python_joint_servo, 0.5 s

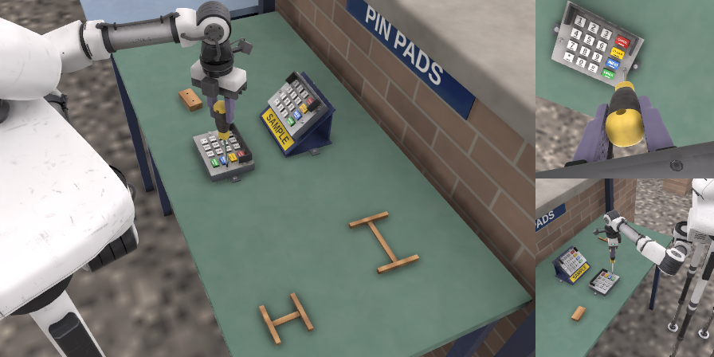R joints -83 111 72 115 -117 -95 -56, 618 130 202, 1 -1 -100, 32 -95 1, 31. Torso joints 630. Base. Camera 99 -559 913, 47 49 -73, 73 -69 1
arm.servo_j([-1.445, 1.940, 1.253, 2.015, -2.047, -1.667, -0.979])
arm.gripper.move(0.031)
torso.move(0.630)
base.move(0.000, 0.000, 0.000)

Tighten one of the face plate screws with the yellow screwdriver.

arm.servo_j([-1.441, 1.951, 1.261, 2.013, -2.052, -1.662, -2.085])
arm.gripper.move(0.021)
